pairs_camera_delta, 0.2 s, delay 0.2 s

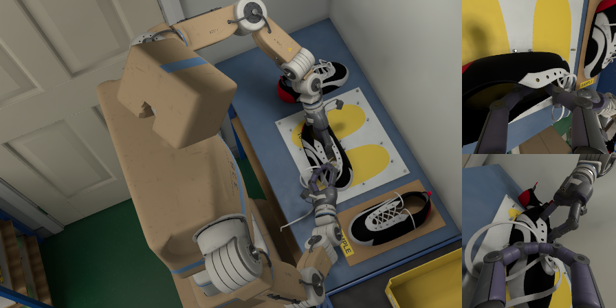R 279 33 1719, 3 -85 52, 57 -41 -71, 0, tips 0 -7 130, 0 4 131. L 292 -22 1740, 32 77 55, 28 48 -83, 19, tips 0 19 146, 0 -17 147. Base. Camera 1660, -12 -41 -90

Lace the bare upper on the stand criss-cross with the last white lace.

R: position x=+0 y=+0 z=+0 grip=+1 thumb thumb_x=+0 thumb_y=+6 thumb_z=-4 index index_x=+0 index_y=-9 index_z=-5 | L: position x=+7 y=+18 z=+4 rotation rx=-9.9 ry=+2.7 rz=-3.3 grip=+1 index index_x=+0 index_y=+0 index_z=+0 | base forward=+0 left=+0 turn_left=+0.0
